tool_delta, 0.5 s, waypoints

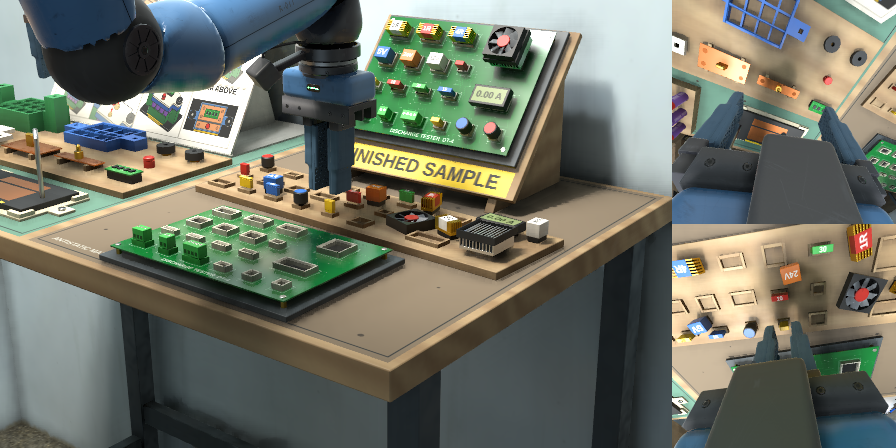R -12 345 1142, 0 100 0, 77 0 -64, 19. L -337 260 1370, 5 100 7, 90 -2 -44, 94. Base. Camera 1217, -1 33 94, 100 2 0

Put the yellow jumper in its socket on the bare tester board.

R499500521500500506500 L500500500 B500500500
